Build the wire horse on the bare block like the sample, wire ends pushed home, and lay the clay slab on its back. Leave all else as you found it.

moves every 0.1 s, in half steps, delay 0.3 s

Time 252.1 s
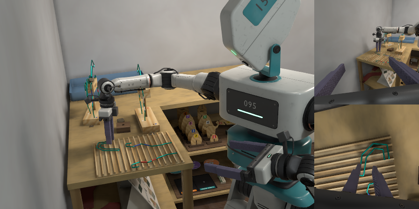C523 R432696623497600499514502599032e504632650 L535641485426515566566492575128e625692457

hold
R500500500
R500506500
R500518500
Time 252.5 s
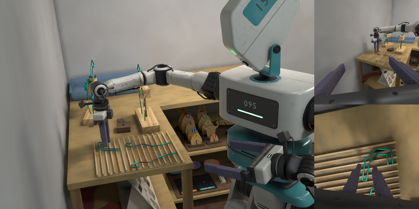C523 R429697621500600500513500599032e499627647 L535641485426515566566492575128e625692457

R502526501
R502526501
R500524500
R498522499
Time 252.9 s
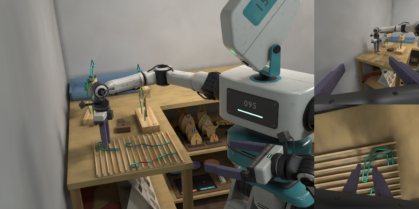C523 R429699621500600499513501599032e499628647 L535641485426515566566492575128e625692457

R500516500
hold
hold
R502504501500500500468
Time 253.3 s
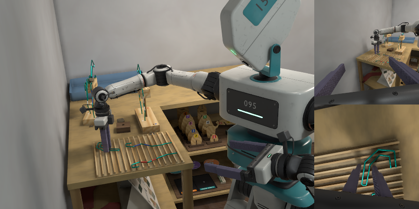C523 R429704621500600499513501599032e499627647 L535641485426515566566492575128e625692457

hold
hold
hold
hold
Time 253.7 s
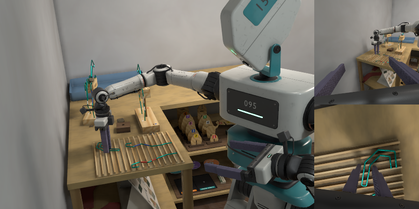C523 R429704621500600500513500599032e499627647 L535641485426515566566492575128e625692457

hold
R500502500
R500486500499500502500
R501468503501500504500
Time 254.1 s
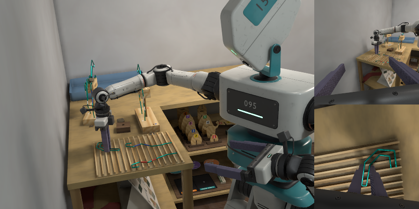C523 R429704621500600500513500599019e499627647 L535641485426515566566492575128e625692457

R506452506500500515500
R512446514500500525500e556568528
R514454521501500530500e569578526
R516464522502500532500
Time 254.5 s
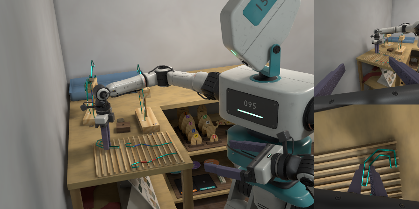C523 R429700621497600500513500599019e500629648 L535641485426515566566492575128e625692457

R518474523502500534500
R520476523501500536500
R521476526502500534500
R522476524502500534500
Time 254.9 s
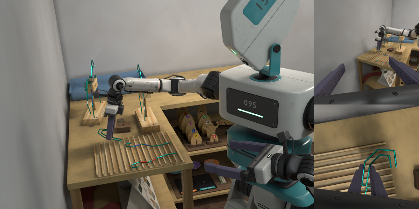C523 R433690625473596501513503599019e515644654 L535641485426515566566492575128e625692458

R520474523502500534500
R522472524504498535500
R526468525501498536500
R527462526501498536500
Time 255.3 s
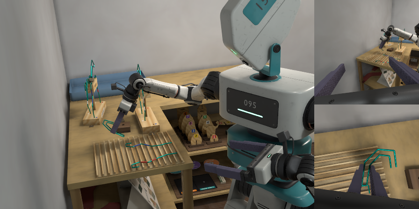C523 R437685631448585501511505599019e533657655 L535641485426515566566492575128e625692458

R529456528502498534500
R533452529502498534500e587532463
R536446531499498535500e587528457
R542440532499498535500
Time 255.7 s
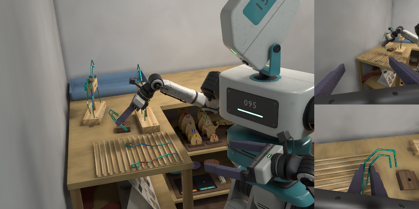C523 R443677636427568502508507599019e553668650 L535641485426515566566492575128e625692458

R547436536499496535500
R552432540497496535500
R557430546493494534500
R562432549492492533500
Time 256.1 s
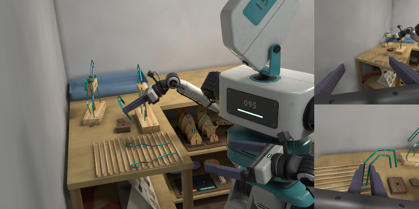C523 R452664643412547500505508600019e572674641 L535641485426515566566492575128e625692457

R565442552488492530500
R563454552485492527500
R552474546484490522500
R541494536484490518500
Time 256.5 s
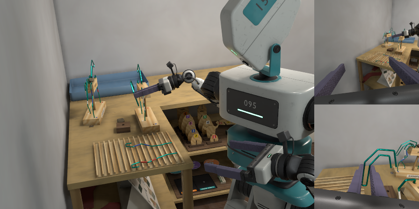C523 R465649654403523494497514599019e585676631 L535641485426515566566492575128e625692457

R526506525486492512500
R515512518489494507500
R509516511492494506500
R506520508492496504500
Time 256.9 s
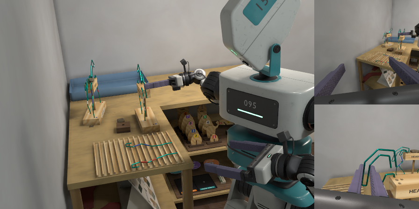C523 R476645664401506486488525596019e586679625 L535641485426515566566492575128e625692457

R502520507492496504500
R502520507493496502500
R501512504
hold
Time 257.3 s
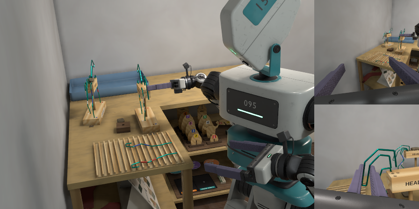C523 R478649666402501482483530594019e583682624 L535641485426515566566492575128e625692457

R500502500500500500500
hold
hold
R497498501497498497500
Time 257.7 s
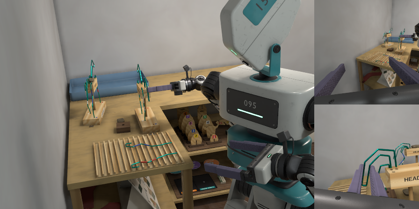C523 R478651667402500481482532593019e582683623 L535641485426515566566492575128e625692457

R496498501494498494500
R496502501493500496500
R498504499
R500506500
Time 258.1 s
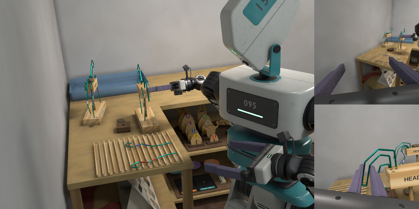C523 R478651667402501480481534592019e582682624 L535641485426515566566492575128e625692457

R500508500
R500512500
R500514500
R500514500
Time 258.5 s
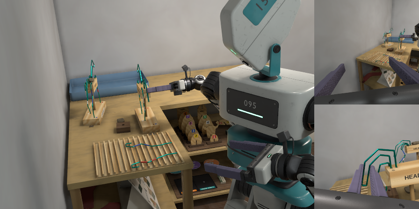C523 R477652667402502480482537591019e583682625 L535641485426515566566492575128e625692457

R500514500e492508493
R502516501
R500514500
R500508500
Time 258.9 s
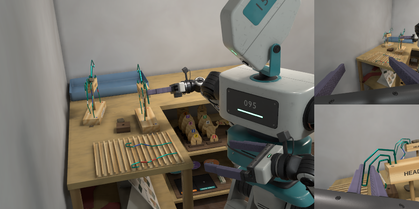C523 R477655667402502480482537591019e582683623 L535641485426515566566492575128e625692457

hold
hold
R499502502500500500510
hold
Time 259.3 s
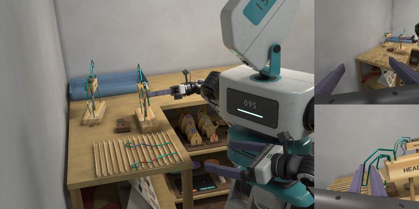C523 R478657667402501480482536591019e581684622 L535641485426515566566492575128e625692457

hold
R500500500
hold
hold
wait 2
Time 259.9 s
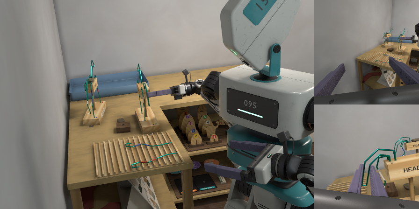C523 R478657667402501480482536592019e581684622 L535641485426515566566492575128e625692457

R502500501
R520500504
R538498506501498498500
R546502494502496494500
R543508478506494489488
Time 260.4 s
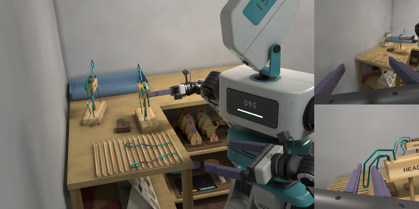C523 R478657667402501480482536591029e581684622 L535641485426515566566492575128e625692457

R525514455512490481500
R504520436517486474500
R488524427517484472500
R482526425517484472500
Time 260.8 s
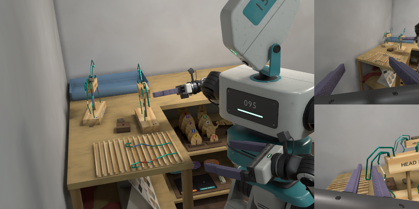C523 R487658666403506478481535592029e587682620 L535641485426515566566492575128e625692457

R478528426518484470500e509476526
R475526427518482470500
R473528426517482472500e488478543
R473528426517484472500e468494540
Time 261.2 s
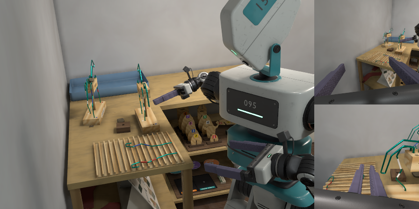C523 R485663651409529470477527594017e593676622 L535641485426515566566492575128e625692457

R471528428517484472500e451498547
R470530430517484472500e437500553
R470530430519484473500e429492557
R470530430519484473500e411494554
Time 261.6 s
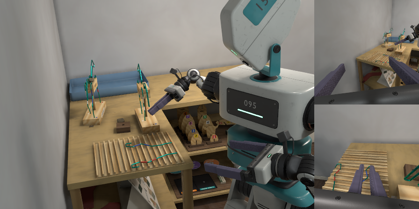C523 R480669634422552465471520594017e590672630 L535641485426515566566492575128e625692457

R471530428519484473500e402484557
R471530428519484473500
R473532428521484473500
R475532429521486473500
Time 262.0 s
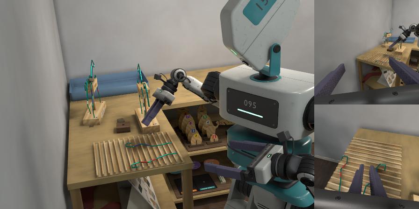C523 R473676618440572465463514592017e574671642 L535641485426515566566492575128e625692457

R475532427521486475500
R475532427521486475500
R478532426521484475500
R480530424521484475500
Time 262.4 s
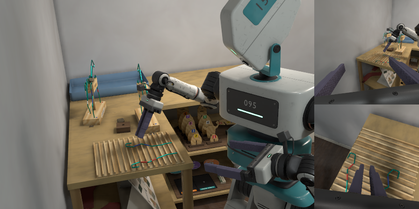C523 R467683603461588473455508589017e549661655 L535641485426515566566492575128e625692457

R482528431518488476500
R484524438517488480500
R487520448514490483500
R489516455511492487500
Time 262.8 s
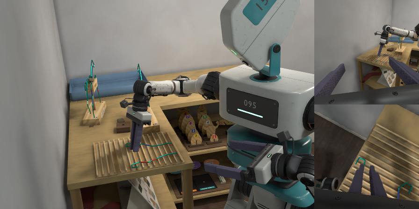C523 R462690587482597485446503584017e517643655 L535641485426515566566492575128e625692457

R491514463507494490500
R495512471507494492500
R497506482
hold
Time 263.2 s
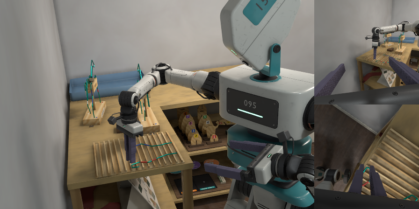C523 R459695575496600497441500580017e496623644 L535641485426515566566492575128e625692457

hold
hold
hold
hold
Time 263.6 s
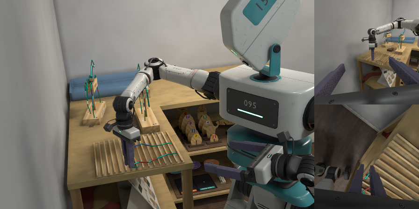C523 R458697571500600500439499579017e490616638 L535641485426515566566492575128e625692457

hold
R498500499
hold
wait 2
B496500500
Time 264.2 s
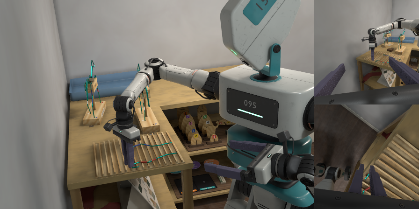C523 R458697571499600500439500579017e490617638 L535641485426515566566492575128e625692457

B485500500
B469500500
B455500500
B448500500
B448500500
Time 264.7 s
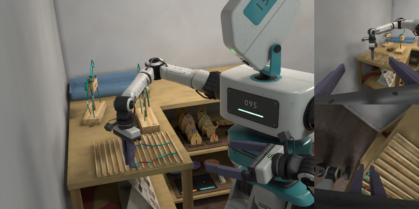C523 R460697572500600500439500579017e492617640 L536641486427515566566492575128e627692459

R500500500 B454500500
B465500500
B481500500
R496502499501500498500
